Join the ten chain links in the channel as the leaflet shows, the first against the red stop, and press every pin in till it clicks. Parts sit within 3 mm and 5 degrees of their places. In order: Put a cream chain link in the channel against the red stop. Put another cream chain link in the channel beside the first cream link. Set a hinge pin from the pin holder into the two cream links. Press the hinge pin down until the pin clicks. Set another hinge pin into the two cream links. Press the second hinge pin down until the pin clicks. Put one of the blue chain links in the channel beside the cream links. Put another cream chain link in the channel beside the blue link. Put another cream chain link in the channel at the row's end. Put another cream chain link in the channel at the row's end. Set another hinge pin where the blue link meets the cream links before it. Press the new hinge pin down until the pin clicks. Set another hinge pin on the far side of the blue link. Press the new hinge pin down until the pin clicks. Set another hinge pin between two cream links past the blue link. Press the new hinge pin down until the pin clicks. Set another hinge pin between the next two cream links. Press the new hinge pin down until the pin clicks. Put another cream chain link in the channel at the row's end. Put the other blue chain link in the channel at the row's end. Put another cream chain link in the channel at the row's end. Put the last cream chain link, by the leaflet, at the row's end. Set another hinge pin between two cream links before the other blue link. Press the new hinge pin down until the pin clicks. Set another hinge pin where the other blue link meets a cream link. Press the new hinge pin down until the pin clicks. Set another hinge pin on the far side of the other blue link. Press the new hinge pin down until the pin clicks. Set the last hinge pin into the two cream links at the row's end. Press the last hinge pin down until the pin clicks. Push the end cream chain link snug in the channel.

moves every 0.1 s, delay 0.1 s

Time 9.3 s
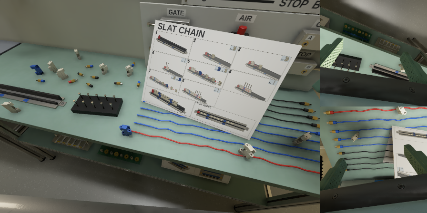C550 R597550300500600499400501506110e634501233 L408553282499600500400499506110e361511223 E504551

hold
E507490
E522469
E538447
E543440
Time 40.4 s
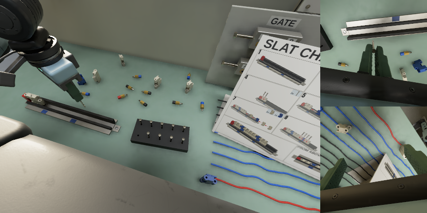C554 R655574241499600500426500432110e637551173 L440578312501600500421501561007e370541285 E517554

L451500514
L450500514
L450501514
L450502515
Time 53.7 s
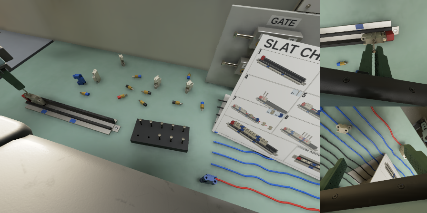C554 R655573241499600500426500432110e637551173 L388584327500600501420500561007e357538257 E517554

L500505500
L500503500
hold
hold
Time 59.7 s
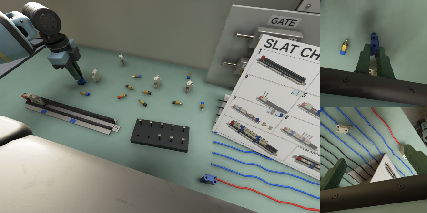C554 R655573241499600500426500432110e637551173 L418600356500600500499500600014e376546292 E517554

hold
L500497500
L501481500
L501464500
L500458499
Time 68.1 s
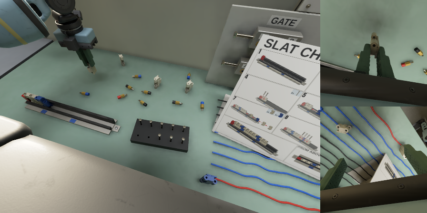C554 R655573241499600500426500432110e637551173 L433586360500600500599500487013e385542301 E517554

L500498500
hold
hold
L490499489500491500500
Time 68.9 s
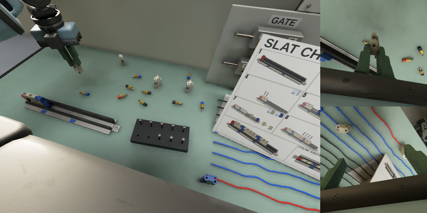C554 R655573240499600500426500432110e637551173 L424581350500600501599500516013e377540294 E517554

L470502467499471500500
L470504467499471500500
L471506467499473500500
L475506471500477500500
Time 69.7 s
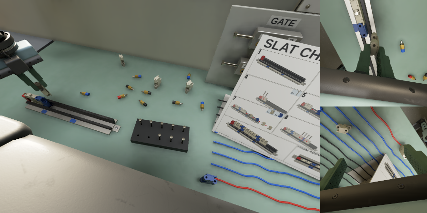C554 R655573241499600500426500432110e637551173 L404584327500600500569500573013e359539265 E517554

hold
L504500494500488500500
L507502488500476501500
L508504486500471501500
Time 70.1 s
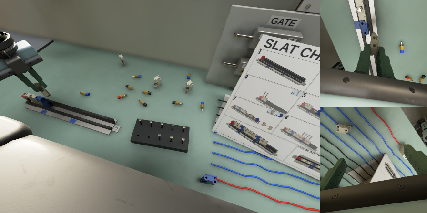C554 R655573241499600500426500432110e637551173 L405584325500600500559500581013e359539265 E517554

L507508487500473500500
L504517491500483500500
L501524497500494500500
L500521502
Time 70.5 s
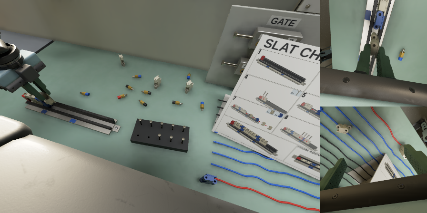C554 R655573241499600500426500432110e637551173 L408590321499600500531500595013e358539262 E517554

L501514503
L501513502500500500500
L500515501
L498511502
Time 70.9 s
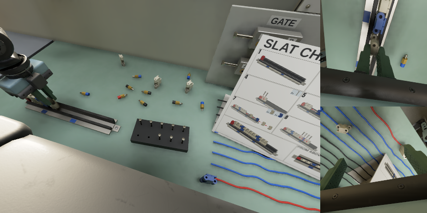C554 R655573241499600500426500432110e637551173 L408597321499600500531500595013e358539263 E517554

L496504502
L492503503
L489503504
L488503505
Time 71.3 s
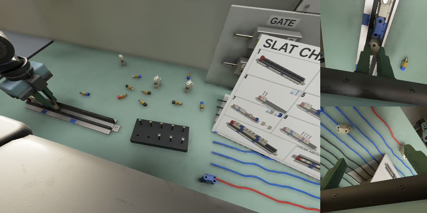C554 R655574241499600500426500432110e636551173 L406598322500600500531500595013e358539262 E517554

L489503504
L492503503
hold
hold
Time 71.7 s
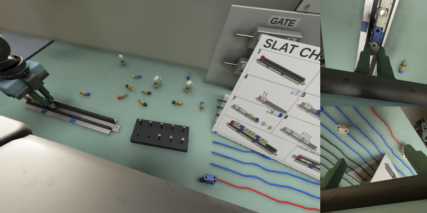C554 R655574241499600500426500432110e636551173 L403598323500600500531500595013e357539261 E517554

hold
L497503502500499501513
hold
hold
hold
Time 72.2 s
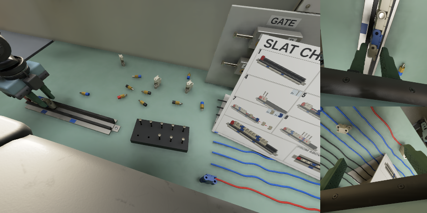C554 R655573241499600500426500432110e637551173 L402599323500600500530500595026e358539261 E517554

L503490502500498500500
L507475507500493500500
L515473519500482500510
L525483533500468500500
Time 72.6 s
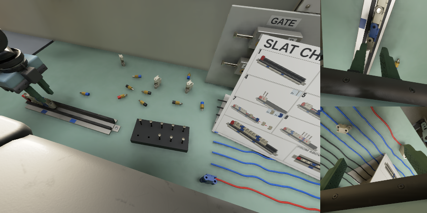C554 R655573241499600500426500432110e637551173 L404592326500600500522500597026e358539263 E517554

L533493541500460500500e524507551
L535496544500457501500e529504551
L535497544500456501500e533502549
L535499543500456500500
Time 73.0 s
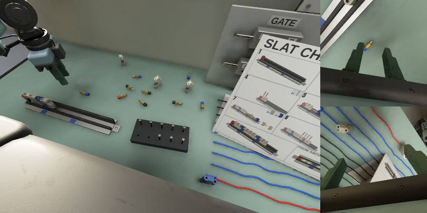C554 R655573240500600500426500432110e637551173 L418589343499600500464500593036e368542282 E517554

L535499544501457500500
L535500544501457500500
L535501544501458500500
L535501543500458500500
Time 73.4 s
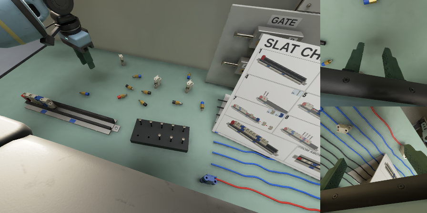C554 R655573240500600500426500432110e637551173 L434588362500600499415500552036e384543300 E517554

L534502543500458500500e551497529
L533503543501458500500
L530503540501462501500
L526504533501468501500
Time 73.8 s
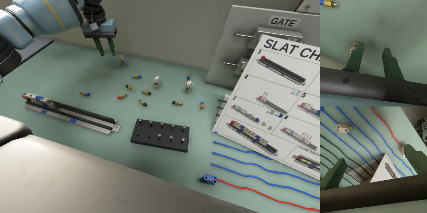C554 R655574241500600500426500432110e637551173 L448590381500600499400500492036e407542314 E517554

L520503526501474500500
L511502515501485500500
hold
hold
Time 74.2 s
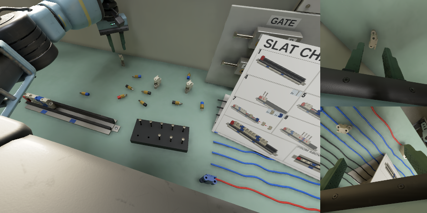C554 R655574241499600500426500432110e637551173 L456591390500600499408499462036e427541319 E517554

hold
hold
L500502500
L499510501501500499500
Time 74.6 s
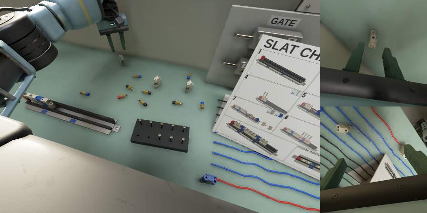C554 R655574241499600500426500432110e637551173 L455591390500600499408500462036e427541319 E517554

L499519503501499499500
L499522503
L501519501
L500512500
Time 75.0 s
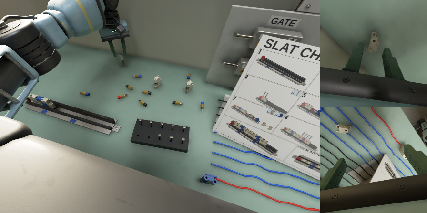C554 R655573241499600500426500432110e637551173 L455598391501600500408501461036e427544319 E517554

L500506500
hold
hold
L500500500500500500464
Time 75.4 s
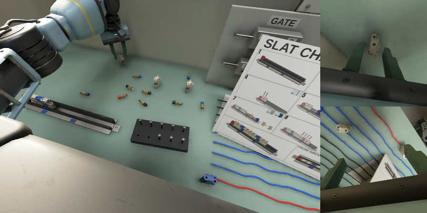C554 R655574241499600500426500432110e637551173 L455601391501600500408501461036e427546319 E517554

hold
hold
hold
hold
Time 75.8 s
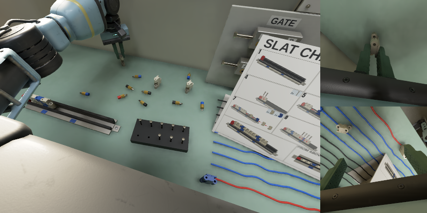C554 R655574241499600500426500432110e637551173 L455601391501600500408501461013e427546319 E517554

hold
L500497500
L500481500
L500464500
L500457499
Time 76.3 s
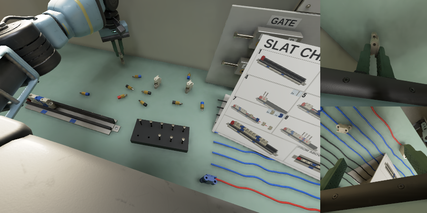C554 R655573241499600500426500432110e637551173 L455595391501600500408501461013e427545319 E517554

L500462499e503478500
L500477500
L500492500
hold
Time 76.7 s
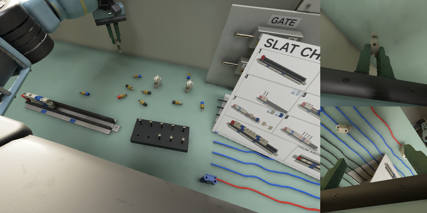C554 R655573240499600500426500432110e637551173 L455582391501600500408501461013e428536319 E517554

hold
hold
L494499488500509500500
L487497476500517500500
L481496469500521500500
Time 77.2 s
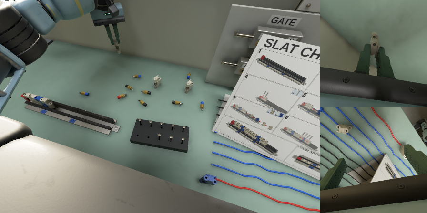C554 R655573240499600500426500432110e636551173 L453582387500600501405500469013e424537318 E517554

L478496461500527500500
L475497455499531500500e444502477
L474497453499533500500
L474498453499533500500
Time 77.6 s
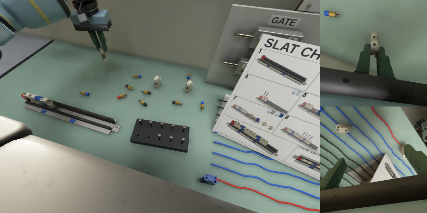C554 R655573240499600500426500432110e637551173 L444580370500600501401500510013e400539311 E517554

L474499453499533500500
L474501452499533500500
L473502453499533500500
L473502453499533500500
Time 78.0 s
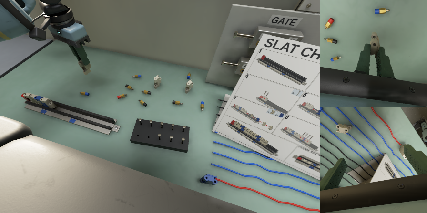C554 R655573240499600500426500432110e637551173 L433579350500600501417500556013e381540298 E517554

L474503453499533500500
L474505453499533500500
L474507453499533500500
L475507455500531500500
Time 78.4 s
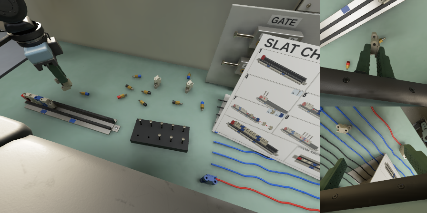C554 R655573240499600500426500432110e637551173 L421581330500600500454500589013e367540281 E517554

L478507461500527500500
L484505471499520500500
L493503485499510500500
hold
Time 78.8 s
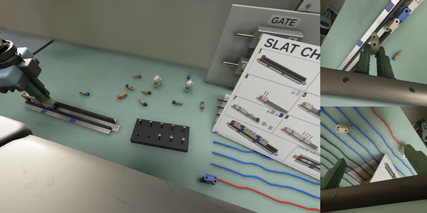C554 R655573240499600500426500432110e637551173 L413584315500600500487500599013e358539263 E517554

hold
hold
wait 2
L499500500
hold
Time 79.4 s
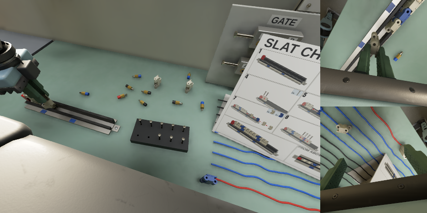C554 R655573240499600500426500432110e637551173 L413584314500600500488500599013e358538262 E517554

L499500500
hold
hold
L501502504500511500500
L502504507500521500500
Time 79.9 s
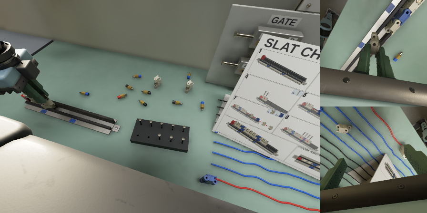C554 R655573240499600500426500432110e637551173 L413584314500600500488500599013e358538261 E517554

L502506509500526500500
L502508509500526500500
L501515506501518500500
L499521503501508500500
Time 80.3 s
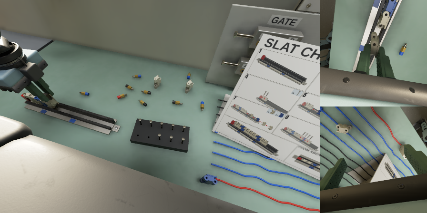C554 R655573240499600500426500432110e637551173 L414586318500600499523500597013e359539264 E517554

L499519502500503500500
L500514503
L501514502
L501515501
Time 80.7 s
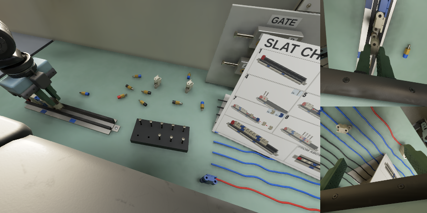C554 R655573240499600500426500432110e637551173 L414594319500600500531500595013e359540265 E517554

L499510501
L496504502
L493502503
L490502504
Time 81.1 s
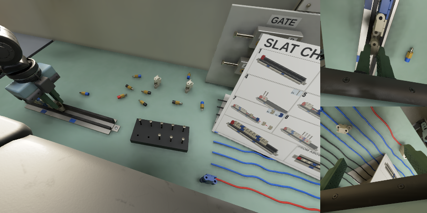C554 R655573240499600500426500432110e637551173 L413598319500600500531500595013e359540265 E517554

L489502505
L489502504
L493502503
hold
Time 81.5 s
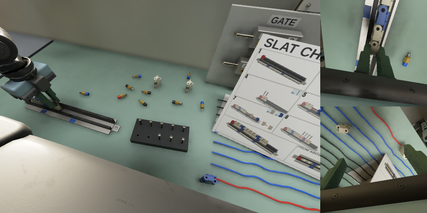C554 R655573240499600500426500432110e637551173 L409598320501600500531500595013e358539263 E517554

hold
hold
L497502502500499501513
hold
hold
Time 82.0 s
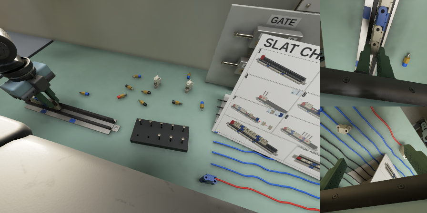C554 R655573240499600500426500432110e636551173 L409598321500600500531500595017e358539263 E517554

hold
L504491500
L509476503500497500500
L522473508500493500510
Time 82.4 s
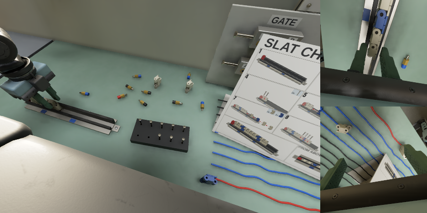C554 R655573240499600500426500432110e637551173 L409597321500600500530500595026e359539263 E517554

L538483514500487500500e515505537
L549493518500484500500e523504547
L552496519500483500500e527503547
L552498518500483500500
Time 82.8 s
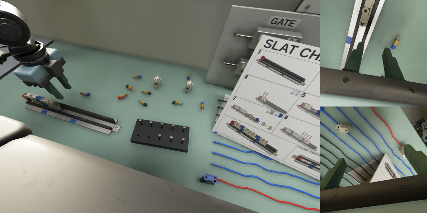C554 R655573241500600500426500432110e637551173 L424590327500600500514500599036e365541277 E517554

L552499518500482500500
L552499518500482500500
L552500519500483500500
L552500519501483500500
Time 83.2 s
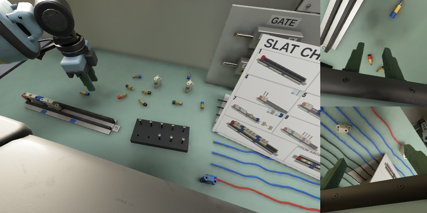C554 R655573240500600500426500432110e637551173 L447589334500600499487501599036e380543297 E517554

L552500518501483500500e546499531
L552501518500483500500e547498527
L552501519501483500500e547499523
L551503518501483500500e550501520
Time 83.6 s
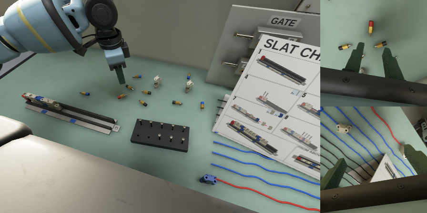C554 R655573241500600500426500432110e637551173 L469589343500600499462500593036e400544311 E517554

L551503518500483500500e551500516
L548503517500484500500
L542503515501486500500
L529503510501490499500
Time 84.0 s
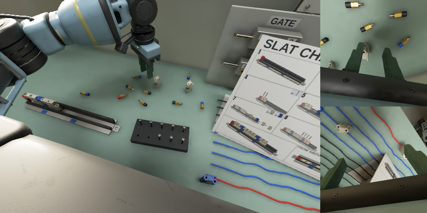C554 R655574241500600500426500432110e637551173 L491590351499600499440500580036e423544318 E517554

L513501505501495499500
hold
hold
hold
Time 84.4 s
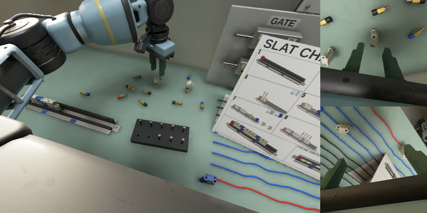C554 R655574241500600500426500432110e637551173 L499591353500600500432500574036e431544320 E517554

L500510501500496500500
L500519501500492500500
L500522501500494500500
L500518501500497500500
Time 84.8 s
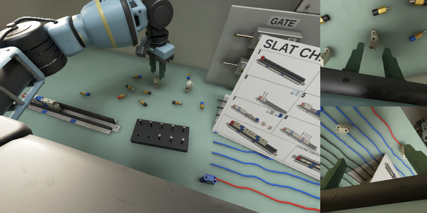C554 R655574241499600500426500432110e637551173 L499595354500600500428500570036e431546319 E517554

L500512500
L500506500
hold
hold
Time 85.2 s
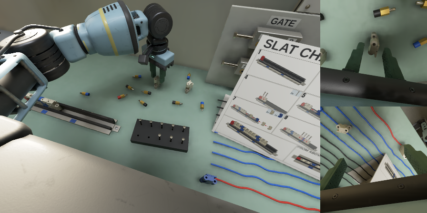C554 R655574241499600500426500432110e637551173 L499601354500600500426500568036e431549319 E517554

L500500500500500500464
hold
hold
hold
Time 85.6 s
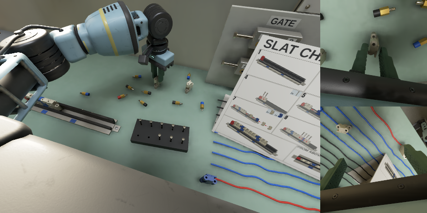C554 R655574241499600500426500432110e637551173 L499601354500600500426500568015e431549319 E517554

L500497500
L500481500
L500464499e499481501
L500457499e500476501
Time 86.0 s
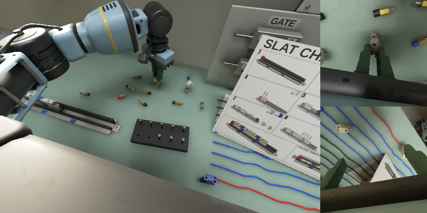C554 R655574241499600500426500432110e637551173 L499598354500600500426500568013e431548319 E517554

L500462499500500500500
L500477500
L500492500
hold
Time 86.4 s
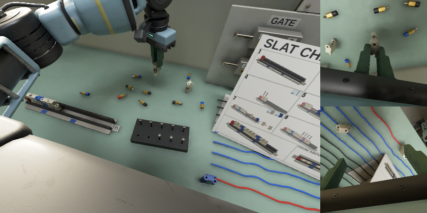C554 R655573241499600500426500432110e637551173 L499582354500600500426500568013e431539320 E517554

hold
L483498492500505500500
L465496483500509500500
L454496477500511499500
